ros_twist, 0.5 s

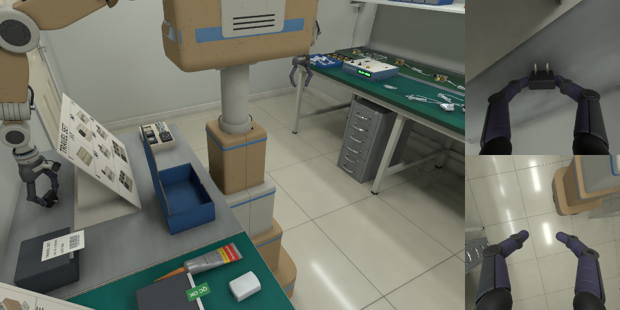R 295 -521 960, -33 12 -94, 25 97 4, 46, tips 0 -31 146, 0 31 146. L 11 656 880, 0 0 -100, -87 49 0, 37, tips 0 26 146, 0 -27 146. Base. Camera -838 402 1480, 75 -35 -56, -43 -90 -1

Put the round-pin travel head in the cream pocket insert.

right_twist: {linear: {x: 0.000, y: 0.000, z: 0.000}, angular: {x: 0.00, y: 0.00, z: 0.00}}
right_gripper: {position: 0.045}
right_thumb: {thumb_x: 0.000, thumb_y: 0.000, thumb_z: 0.000}
right_index: {index_x: 0.000, index_y: 0.000, index_z: 0.000}
left_twist: {linear: {x: -0.004, y: -0.001, z: 0.073}, angular: {x: -0.04, y: -0.01, z: 0.02}}
left_gripper: {position: 0.022}
left_thumb: {thumb_x: 0.000, thumb_y: 0.000, thumb_z: 0.000}
left_index: {index_x: 0.000, index_y: 0.000, index_z: 0.000}
cmd_vel: {linear: {x: 0.000, y: 0.000}, angular: {z: 0.000}}
